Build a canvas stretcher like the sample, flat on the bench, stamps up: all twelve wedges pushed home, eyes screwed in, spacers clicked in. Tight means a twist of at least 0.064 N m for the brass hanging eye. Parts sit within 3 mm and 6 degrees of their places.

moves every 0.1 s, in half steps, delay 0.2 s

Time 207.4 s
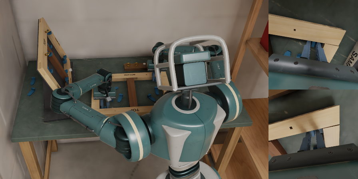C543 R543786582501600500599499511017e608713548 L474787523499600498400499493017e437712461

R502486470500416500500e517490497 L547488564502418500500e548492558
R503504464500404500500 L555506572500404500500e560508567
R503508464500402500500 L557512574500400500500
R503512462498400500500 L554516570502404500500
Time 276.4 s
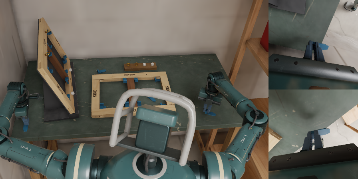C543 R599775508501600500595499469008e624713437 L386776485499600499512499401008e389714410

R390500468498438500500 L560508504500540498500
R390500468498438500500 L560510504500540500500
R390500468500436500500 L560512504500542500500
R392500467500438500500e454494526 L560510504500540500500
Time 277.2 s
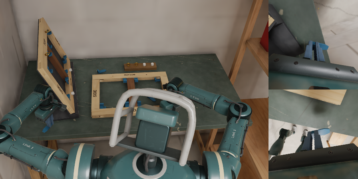C543 R551775494501600500580499560008e609712447 L413781486499600500451499413008e391715415

R390500466500438500500 L561512502498542500500e513502525
R390500466500438500500 L560508504500540500500e515500527
R396500469500440500500 L560508504500540500500
R413500475500450502500 L563506502500544500500
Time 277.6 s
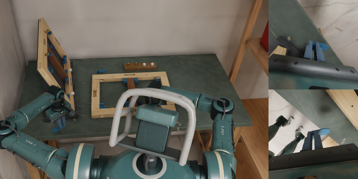C543 R529775487501600500548500588008e593712452 L425783487500600499429500429008e394715420

R436500481500464502500 L567502503500552500500
R467500490500482502500 L568486507500562500500
R491500496500494500500 L565470511500568500500
L543458510500556500500
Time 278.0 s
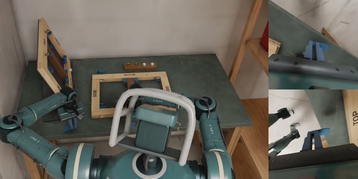C543 R507775480501600500506500600008e578713454 L440785487500600499408500462008e398715427

L517458507500540500500
L503472505500520500500
hold
hold
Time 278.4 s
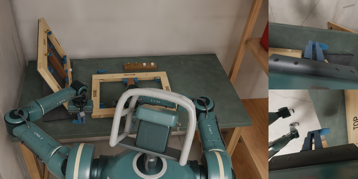C543 R506775480501600500503500600008e577713454 L450778489500600499400500500008e402713432

hold
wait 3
R502500502 L498500502
hold
hold
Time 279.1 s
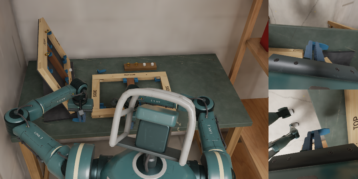C543 R506775480501600500503500600008e577713454 L450775490500600499400500505008e402712432

hold
B502499500
B507496502
B514491503
B521486505
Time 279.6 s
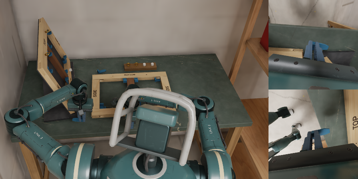C543 R506775480501600500503500600008e577713454 L450775490500600499400500505008e402712432

B528482507
B534478508
B540475509
B544472511
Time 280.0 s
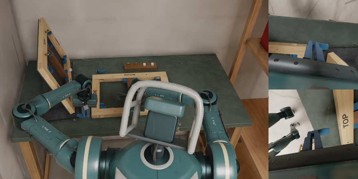C543 R512775490501600500501500600008e582713464 L455775499500600499400500503008e407712439

B549469512
B551467512
B554465513
B555465514
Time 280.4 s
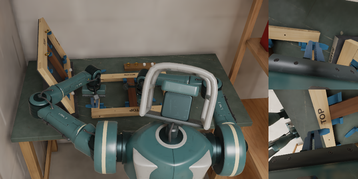C543 R521775510501600500498500600008e592713484 L464775517500600499400500500008e418712454

B555465514
B555465513
B555465513
B552467512
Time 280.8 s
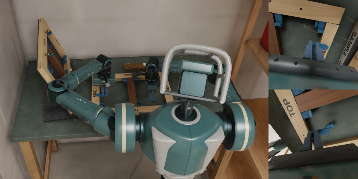C543 R532775533501600500494500600008e604713511 L475775538500600499400500496008e431712473

B548469512
B545471511
B540474510
B535477508
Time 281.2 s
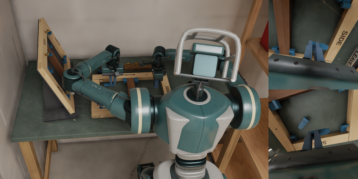C543 R542775556501600500490500599008e614713537 L484775558500600499400500492008e443712493

B529481507
B522486505
L500500498 B515490504
B509494502
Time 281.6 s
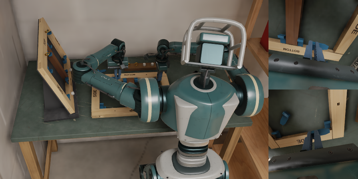C543 R547775570501600500488500599008e621713555 L490775571500600499401500490008e451712506

hold
hold
hold
hold
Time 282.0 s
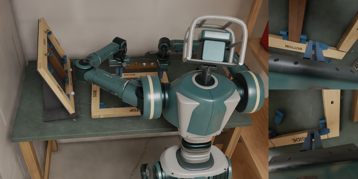C543 R549775574501600500487500599008e623713560 L491776575500600499401500489008e453712510

hold
R498520498 L480506500500502500500
R496540497 L455512499
R496546499 L439522500500504500500
